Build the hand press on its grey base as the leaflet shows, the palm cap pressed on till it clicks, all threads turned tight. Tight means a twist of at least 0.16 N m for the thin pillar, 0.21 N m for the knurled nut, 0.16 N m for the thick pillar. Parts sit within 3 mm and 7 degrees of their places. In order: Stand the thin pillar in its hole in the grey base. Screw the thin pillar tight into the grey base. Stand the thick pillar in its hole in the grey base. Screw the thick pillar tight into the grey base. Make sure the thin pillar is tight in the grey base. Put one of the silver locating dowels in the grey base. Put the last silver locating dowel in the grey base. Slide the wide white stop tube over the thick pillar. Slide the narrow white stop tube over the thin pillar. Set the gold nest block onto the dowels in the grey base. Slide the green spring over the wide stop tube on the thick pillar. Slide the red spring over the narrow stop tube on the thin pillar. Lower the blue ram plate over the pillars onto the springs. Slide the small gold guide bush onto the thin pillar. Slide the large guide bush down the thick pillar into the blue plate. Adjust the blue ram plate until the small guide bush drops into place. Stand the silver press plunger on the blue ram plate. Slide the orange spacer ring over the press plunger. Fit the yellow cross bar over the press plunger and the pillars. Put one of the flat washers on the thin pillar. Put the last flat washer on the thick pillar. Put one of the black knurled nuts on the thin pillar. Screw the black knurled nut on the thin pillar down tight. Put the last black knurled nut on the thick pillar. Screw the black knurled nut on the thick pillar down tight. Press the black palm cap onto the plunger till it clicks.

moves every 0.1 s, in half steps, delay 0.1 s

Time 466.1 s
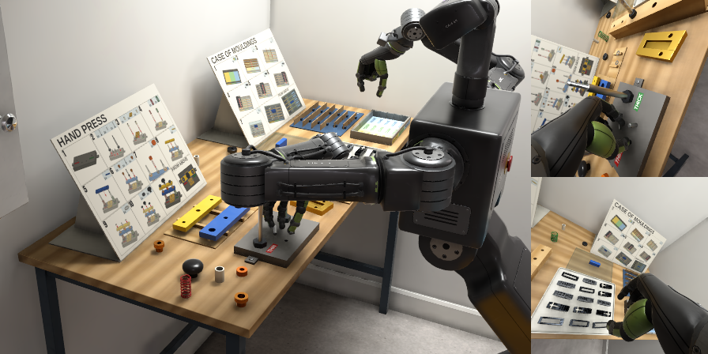C525 R573649703500600499430501571026t515518625i515576626m507544574r490540566l479539560e659634695 L516694594485595473560487421031t515471624i521435625m504414625r487436622l472434609e493633522

L497452488541496478500
L498464490532498483500
L500482496517500490500
L500492500509500496500
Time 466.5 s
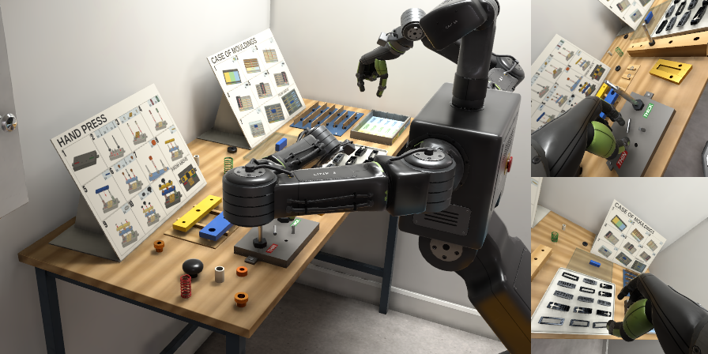C525 R573648703500600499430500571026t515518625i515576626m507544574r490540566l479539560e659634695 L515685593498600498561499421031t515471624i521435625m504414625r487436622l472434609e496633505

hold
hold
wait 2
Lt499505502i499493502m500507498r500501499
Lt499518503i498480503m501525488r501513491l502506498
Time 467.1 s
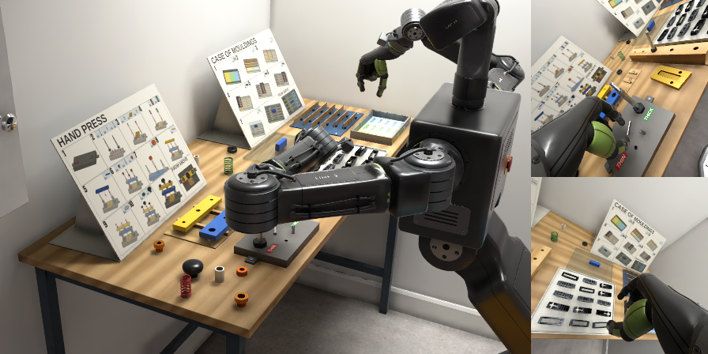C525 R573649703500600499430501571026t515518625i515576626m507544574r490540566l479539560e659634695 L516685594500600500561500420031t515471624i521435625m504414625r487436622l472434609e496633504

Lt500532500i496468500m502537469r502522474l506522485
Lt501535497i496468496m502533455r503522455l507526469
Lm502517464r502510457l505519456
Lt500513497i498490497l501506467
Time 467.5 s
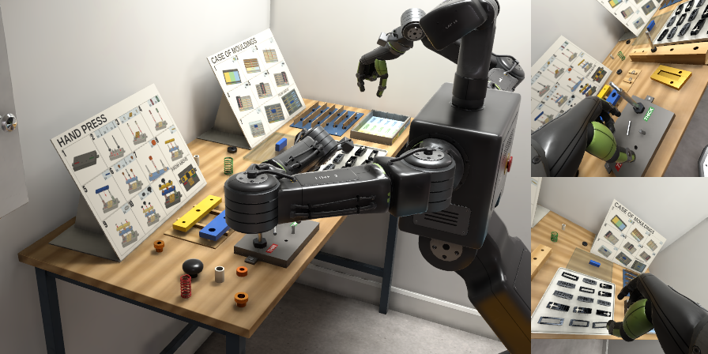C525 R573649703500600499430501571026t515518625i515576626m507544574r490540566l479539560e659634695 L516685594500600500561500420062t515505625i516400625m506455586r490461585l479459586e496633504

Lm500501493r500500492l500500485
Lr500500498l500500497
Lr500500498l500500498
Lr500500498l500499497
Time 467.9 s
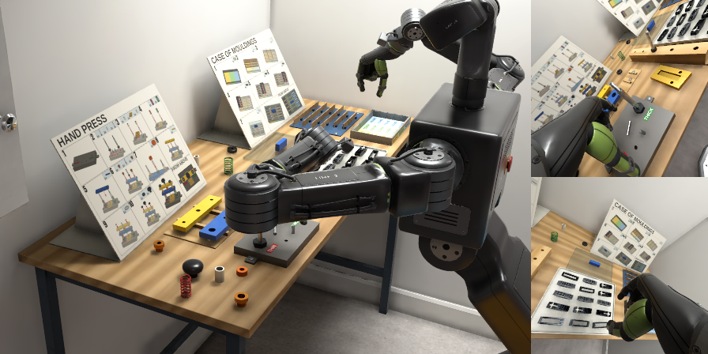C525 R573649703500600499430501571026t515518625i515576626m507544574r490540566l479539560e659634695 L516685594500600500561500420072t515512623i515394623m506457574r490460568l479462562e496633504

L499496498t500492502i500508502r500500498
L499476498t500483501i500519502
L501448497t500484501
L501428497t500489500i500512500
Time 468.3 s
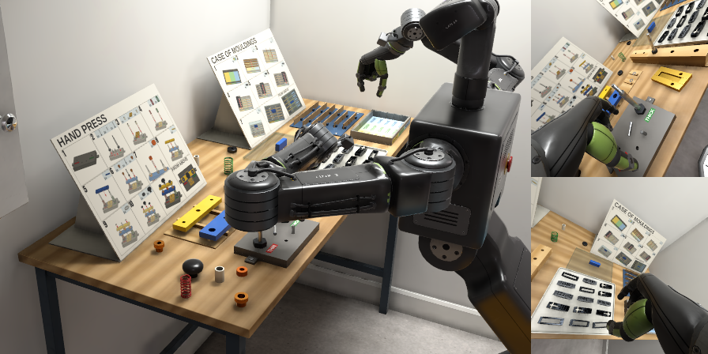C525 R573649703500600499430501571026t515518625i515576626m507544574r490540566l479539560e659634695 L515680594499600500561500420049t515498625i515410626m506457574r490460566l479461560e496630504

L501418497t500488500i500511500
L499420498500506500500t500486500i500512500e506450495
L499428498500514500500t500488500i500512500
L496446500498528501500t500490500i500512500
